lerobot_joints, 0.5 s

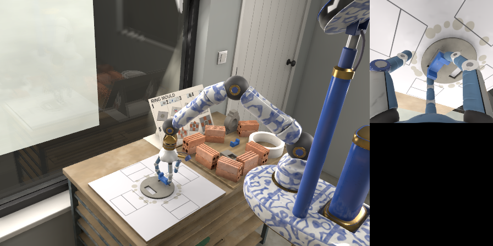R joints -22 52 11 87 -13 42 -50, 522 267 66, 2 1 -100, 2 100 1, 72, tips 0 -52 147, 35 17 150, -35 17 150. Torso joints 587. Base. Camera -380 1119 984, 61 -64 -46, -69 -72 7
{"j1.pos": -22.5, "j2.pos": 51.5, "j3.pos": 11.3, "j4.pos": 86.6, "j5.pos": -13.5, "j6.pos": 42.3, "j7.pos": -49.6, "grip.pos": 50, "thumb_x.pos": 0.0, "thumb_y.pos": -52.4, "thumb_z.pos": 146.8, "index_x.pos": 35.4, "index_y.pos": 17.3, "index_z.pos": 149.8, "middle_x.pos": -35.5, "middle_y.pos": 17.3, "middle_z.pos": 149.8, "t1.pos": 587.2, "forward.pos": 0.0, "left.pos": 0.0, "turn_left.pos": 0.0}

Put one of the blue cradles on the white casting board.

{"j1.pos": -22.8, "j2.pos": 53.2, "j3.pos": 11.3, "j4.pos": 85.3, "j5.pos": -13.7, "j6.pos": 42.9, "j7.pos": -49.8, "grip.pos": 40, "thumb_x.pos": 0.0, "thumb_y.pos": -53.0, "thumb_z.pos": 146.1, "index_x.pos": 20.8, "index_y.pos": 14.6, "index_z.pos": 147.4, "middle_x.pos": -20.9, "middle_y.pos": 14.6, "middle_z.pos": 147.4, "t1.pos": 587.2, "forward.pos": 0.0, "left.pos": 0.0, "turn_left.pos": 0.0}
